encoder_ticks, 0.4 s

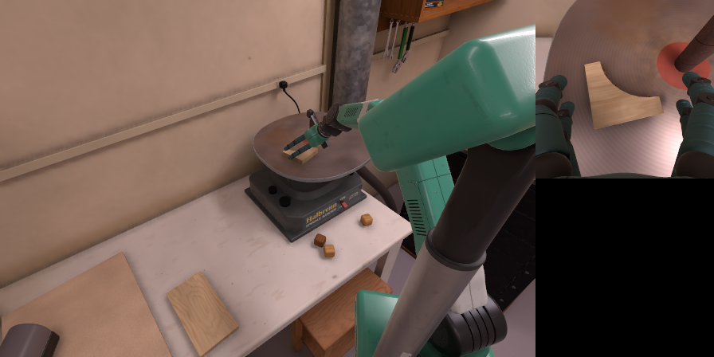R joints -28 36 81 32 25 46, 658 377 339, 46 49 -74, 73 -68 0, 126, tips 18 -74 147, 18 74 147, -18 74 146, -18 -74 147. Torso joints 913. Camera -266 283 956, 74 20 -64, 20 -98 -7
1733,2461,2972,2410,2330,2574,126,18,-74,147,18,74,147,-18,74,146,-18,-74,147,913

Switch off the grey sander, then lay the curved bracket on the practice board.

1731,2485,2980,2449,2303,2532,101,18,-58,147,18,56,147,-18,55,147,-18,-57,146,913
